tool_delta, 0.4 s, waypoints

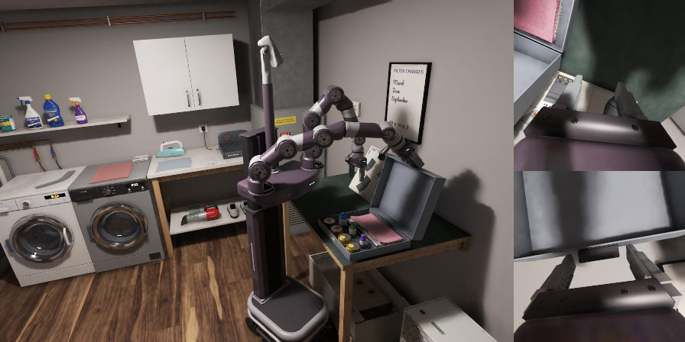R 681 515 1295, 66 74 16, -24 0 97, 94. L 505 683 1531, 1 100 0, -48 0 88, 61. Base. Camera 1724, -3 37 93, 100 8 0

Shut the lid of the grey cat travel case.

R500500499500500500442 L499501500500500500499 B500500500
